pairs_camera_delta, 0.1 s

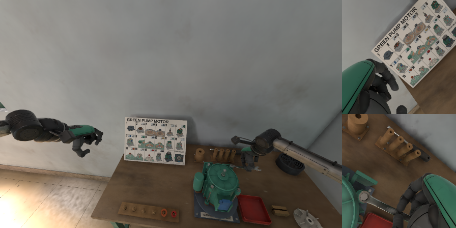R 351 260 594, -3 98 19, 21 -18 96, 0, tips 17 35 106, 19 54 107, 7 45 62, -11 35 94, -22 42 51. L -305 136 490, 0 83 55, -32 53 -79, 15, tips 17 -26 106, 18 -68 108, 6 -44 74, -10 -40 66, -21 -39 59. Base. Camera 755, 0 -83 -55

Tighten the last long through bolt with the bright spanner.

R: position x=-1 y=+3 z=-3 rotation rx=+0.0 ry=+2.2 rz=+1.2 thumb thumb_x=+1 thumb_y=+4 thumb_z=-2 index index_x=+1 index_y=-4 index_z=-1 middle middle_x=+0 middle_y=+0 middle_z=+0 ring ring_x=+0 ring_y=+0 ring_z=+0 little little_x=+0 little_y=+0 little_z=+0 | L: position x=+0 y=+0 z=+0 grip=+1 thumb thumb_x=+0 thumb_y=+0 thumb_z=+1 index index_x=+0 index_y=+0 index_z=+0 middle middle_x=+0 middle_y=+0 middle_z=+0 ring ring_x=+0 ring_y=+0 ring_z=+0 little little_x=+0 little_y=+0 little_z=+0 | base forward=+0 left=+0 turn_left=+0.0
